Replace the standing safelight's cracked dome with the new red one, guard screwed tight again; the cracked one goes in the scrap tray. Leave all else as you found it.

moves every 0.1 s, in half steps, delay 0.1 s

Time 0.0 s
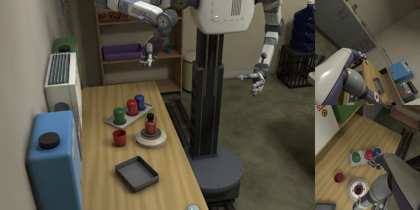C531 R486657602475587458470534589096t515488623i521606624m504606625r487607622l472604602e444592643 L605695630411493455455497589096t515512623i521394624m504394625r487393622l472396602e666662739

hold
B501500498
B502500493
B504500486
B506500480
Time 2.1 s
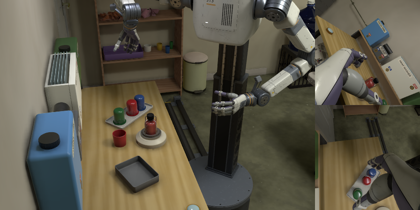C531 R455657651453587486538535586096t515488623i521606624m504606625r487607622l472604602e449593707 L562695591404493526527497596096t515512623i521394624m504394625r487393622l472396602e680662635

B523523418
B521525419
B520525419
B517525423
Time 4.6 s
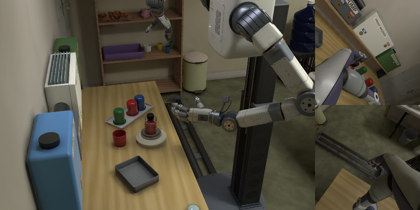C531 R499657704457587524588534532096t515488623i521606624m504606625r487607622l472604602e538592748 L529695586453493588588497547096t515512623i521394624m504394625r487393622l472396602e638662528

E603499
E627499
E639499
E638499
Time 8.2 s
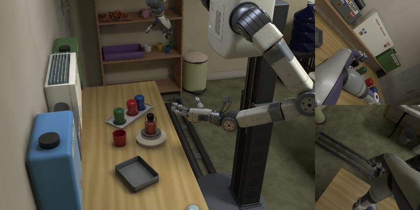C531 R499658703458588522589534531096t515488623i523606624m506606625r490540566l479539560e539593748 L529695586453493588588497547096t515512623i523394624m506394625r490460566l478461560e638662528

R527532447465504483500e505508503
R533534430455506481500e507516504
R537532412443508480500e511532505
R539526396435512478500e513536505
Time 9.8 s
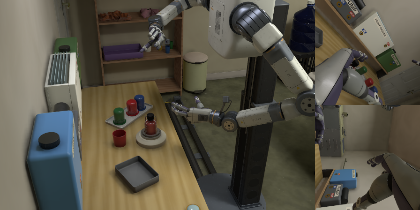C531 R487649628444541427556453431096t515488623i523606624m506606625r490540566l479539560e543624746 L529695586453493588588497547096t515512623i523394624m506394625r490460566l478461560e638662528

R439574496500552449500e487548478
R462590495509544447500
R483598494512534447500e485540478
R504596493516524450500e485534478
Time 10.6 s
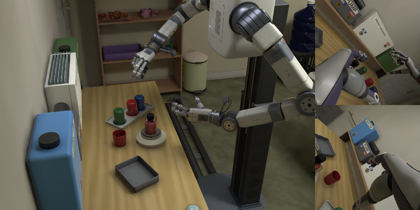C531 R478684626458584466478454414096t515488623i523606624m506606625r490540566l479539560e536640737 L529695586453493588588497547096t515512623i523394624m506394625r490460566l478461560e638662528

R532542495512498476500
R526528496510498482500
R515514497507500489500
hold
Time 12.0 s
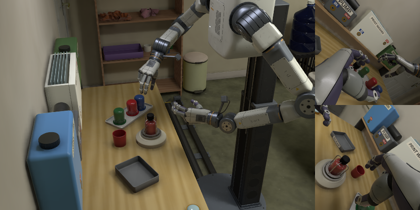C531 R487697617481597482458476413071t515503625i524588625m506591625r490540566l479539560e534655725 L527697584458504591591507542071t515497625i524412625m506409625r490460566l478461560e635661522

R507510426510532482500t500510500i500495500m500494500 L481508475464514512500t500489500i500512500m500512500
R507508426510532482500t500503500i500497500m500495500 L483506475464512512500t500490500i500512500m500512500
R505510429510530484500t500503500m500496500 L483506477465512510500t500490500i500512500m500512500
R506514433510528484500t500501500i500498500m500498500 L481506477465514510500t500490500i500506500m500512500
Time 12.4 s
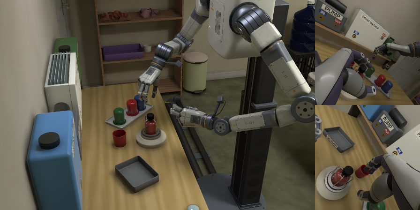C531 R489699602491599493436488424048t515515624i524578625m506580625r490540566l479539560e533671702 L524699578466524591593523529041t515483624i524428626m506425625r490460566l478461560e629659512

R504514448509522488500t500507499i500495499m500496499r500500498l500501498 L483508477465514510500t500490500i500504500m500505500
R502510464506516491500t500502500i500498500m500498500r500500499l500500499 L483508475463514510500t500496500i500502500m500504500
R502506482i500501500m500499500r500499500 L483506477465514510500t500496500
R501502496t500498500r500500501 L482506479465514510500t500497499i500503499m500504499
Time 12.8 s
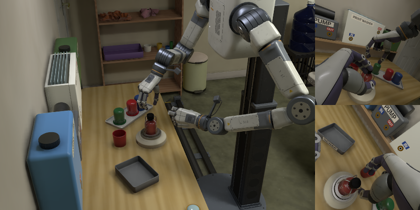C531 R490702591499600499424499435040t515519624i524573625m506576625r490540565l478539559e532678684 L520701573472545585593536512022t515472625i524436626m506435626r490460566l478461560e622656502

R500500502500500500500 L482506479465514510500t500499500i500501500m500501500
R500500502 L482506479465514510500t500499500
L483508477465512510500i500499500
L485508478465512510500
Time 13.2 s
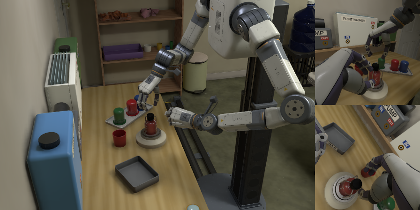C531 R490702591500600500423500436043t515518624i524576625m506576625r490540566l478539559e532678683 L517703568476563574590543492018t515470624i524437625m506437625r490460566l478461560e613650493

L484508480465514510500
R500500500 L484508480465514510500
L482508479465514510500
L484508482465514510500
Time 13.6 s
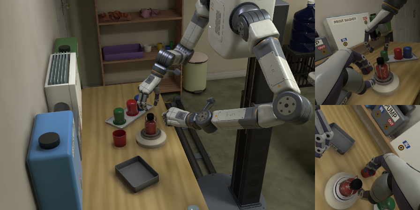C531 R490702590500600500423500436043t515517624i524576625m506576625r490540566l478539559e532678683 L513706563477579557585545472018t515470624i524437625m506437626r490460566l478461560e604644486

L484508480465514510500
L484508480465514510500
L484510480465514510500
L484510480465514510500
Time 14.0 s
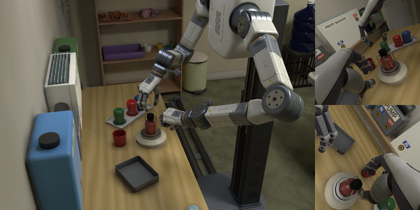C531 R490702590500600500423500436043t515517624i524576625m506576625r490540566l478539559e532678682 L510708558476589538578541452018t515470624i524437625m506437626r490460566l478461560e593636480

L486510480465512510500
L488508483467512509500
L491508487476510507500
L494506490485506505500
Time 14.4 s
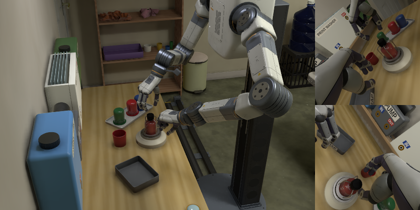C531 R490702590500600500423500436043t515517624i524576625m506576625r490540566l478539559e532678682 L507710553471594517570533436018t515470624i524437625m506437626r490460566l478461560e582629476

L497504495491504502500
hold
hold
hold
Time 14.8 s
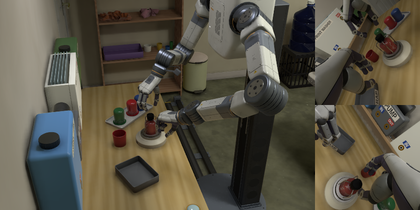C531 R490702590500600500423500436043t515517624i524576625m506576625r490540566l478539559e532678682 L506711552470595511567529431018t515470624i524437625m506437626r490460566l478461560e579627476

R500506500500506500500 L499510512504504501500t500495500i500504500m500505500
R500512502500512500500t500507500i500497500m500497500r500500499 L496522526507512504500
R500518502500518500500t500503500m500498500r501500500 L494536542511520505500t500495500i500504500m500506500
R498522501500524500500t500509499i499496499m500496499r500500499 L491548553515526508500t500495500i500504500m500506500
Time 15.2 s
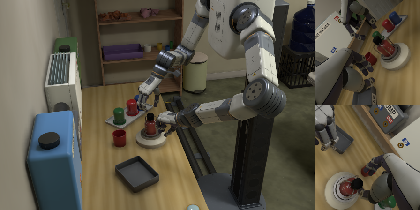C531 R490704591500600500420500440039t515520624i524574625m506574625r490540566l478539559e533679682 L505714556469594516562533429010t515466625i524440625m506441626r490460566l478461560e579630477

R500530500500528500500t500499500i500499500m501500500r500500501 L490558561517528508500t500495500i500504500m500506500
R500534502500530500500i500501500 L489562563517530508500t500495500i500505500m500506500
R500534502500528500500m500501501 L488560561517526508500t500495500i500505500e499590566
R500532500500524500500 L488562553513522505500t500496500i500505500e494580567
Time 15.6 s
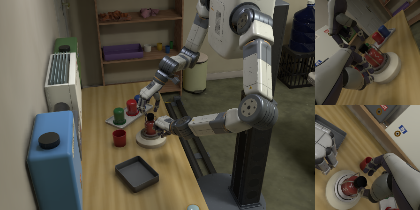C531 R490710591500600499409500458037t515521624i524573625m507574625r490540566l478539559e539681678 L503726569469589533544545422000t515460625i524445625m506448626r490460566l478461560e579648487

R500528500500518500500 L488562540508514502500t500496499i499502500m500502499e489562557
R500522500502514500500t500504500i500496500m500494499 L488554526t501488496i498504498m500506497r500499498l501500498e485544544
R500512500502510500500 L491542512t501481492i498508496m499509494r500500497l501500497e493528531
R500504498500508500500t500504500i500496500m500495500 L497528503t501488496i499505498m499506497r500500497l501499497e498516518
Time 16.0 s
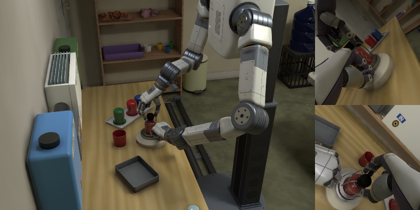C531 R490715591500600500405500470034t515522624i524572625m506571625r490540566l478539559e544683675 L500738577471587540537549421000t516457624i523448625m506450625r490460565l479461559e577662499

R500500500t500504500i500496500m500496500 L500514500t500497499i500501500m500502499r500500497l501499497e500508508
Rt500499500i500501500m500496500 Lr500500497e501506506
Rt500499500i500499500m500499500 Ll500500498
Rt501507498i499496499m500497498r500500499 Lt500497498m500501499r500499498l499499499
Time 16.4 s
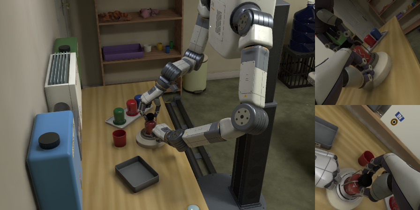C531 R490715591500600500404500472030t515524624i524571625m506567626r490540566l478539559e544683674 L500739577470586541537550422000t515457624i523449625m506450625r490460561l479460555e577664501

R498502500500492500500t501510498m500496498r500500497l501501498
R500502500500484500500t501508499i500495499 Lr499499500
R498502500500472500500t501508499i500494499r500500497l501500497 Lt500496499l501500500
R498502500500464498500t501509498m500495499r500500497l500500498
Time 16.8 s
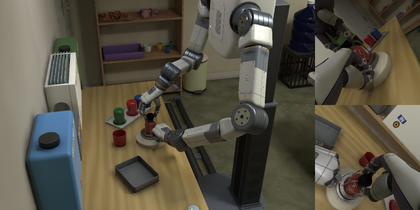C531 R490715591500600500406499465028t515526624i524571625m506567625r490540564l479540557e544683676 L500739577470586541537550422000t515458624i523449625m506450625r490459560l478459554e577664501

R498502500500460498500t501511498i499493499m500494499r500500497l500500498 Li500499500
R498504500500458498500t501512497i499492498r500500497l500501498
R500504502500458500500t501514497i499491498m499493498r500501498
R500504502500462500500t502515496l500501498e461478534
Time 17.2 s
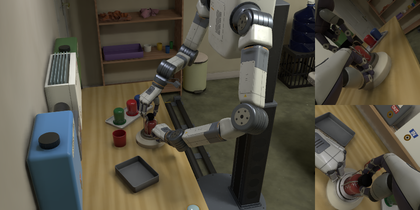C531 R490715591500600500420500440027t514526624i524570625m507566625r490540560l479540554e537680682 L500739577470586541537550422000t515458624i523449625m506450625r490459560l479459554e577664501

R498504501500476498500t502516496i499490498m500492497r500501499
R498504501t502517496r499501499 Ll500501501
Rt502518495i499489497m500491496r499501498
hold
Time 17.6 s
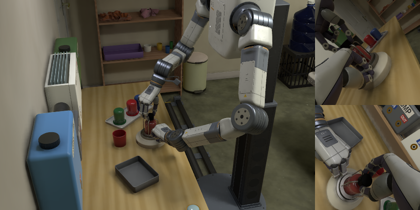C531 R490715591500600500430500429027t514526624i524570625m507566625r490541559l479541553e532677687 L500739577470586541537550422000t515458624i523449625m506450625r490459560l478460555e577664501

Rt503520494i498488497m499490496l500500499
R498504501500486500500
R498504501500462500500r500501498l500501499
R498504500502436499500t503519495m500491497l500501499 L500500498
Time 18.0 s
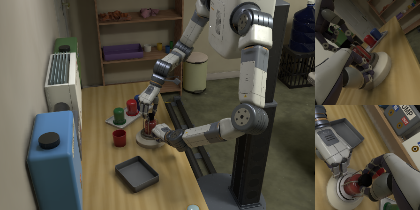C531 R490715591500600499436499423026t514526624i523570625m506565625r490542558l478541552e531676688 L500739577470586541537550422000t515457624i523448625m506450625r490459560l478460555e577664501

R500504500502414499500t502518495 L504484491
R500504502502400499500t502517495i499489497m500492497 L509454478498496500500i500501500
R500504502502394499500 L516428457494488499500
R500504502502396500500e429450469 L519420445489480495500t500501499i500499500m500498500r500500501
